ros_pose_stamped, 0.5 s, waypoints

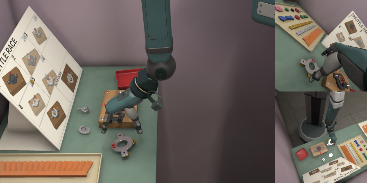R 425 301 66, 0 0 -100, 79 61 0, 60, tips 15 -4 125, 15 98 126, 6 44 73. Base. Camera -212 913 861, 54 -59 -60, -75 -65 -4
pose: {position: {x: 0.4252, y: 0.3010, z: 0.0663}, orientation: {x: 0.441, y: 0.897, z: 0.001, w: 0.000}}
gripper: {position: 0.0597}
thumb: {thumb_x: 0.0153, thumb_y: -0.0040, thumb_z: 0.1253}
index: {index_x: 0.0149, index_y: 0.0978, index_z: 0.1261}
middle: {middle_x: 0.0062, middle_y: 0.0435, middle_z: 0.0733}
base: {forward: 0.0000, left: 0.0000, turn_left: 0.000}

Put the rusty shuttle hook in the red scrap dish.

pose: {position: {x: 0.4441, y: 0.2819, z: 0.0921}, orientation: {x: 0.465, y: 0.883, z: 0.055, w: 0.029}}
gripper: {position: 0.0393}
thumb: {thumb_x: 0.0154, thumb_y: 0.0115, thumb_z: 0.1245}
index: {index_x: 0.0151, index_y: 0.0820, index_z: 0.1254}
middle: {middle_x: 0.0062, middle_y: 0.0435, middle_z: 0.0744}
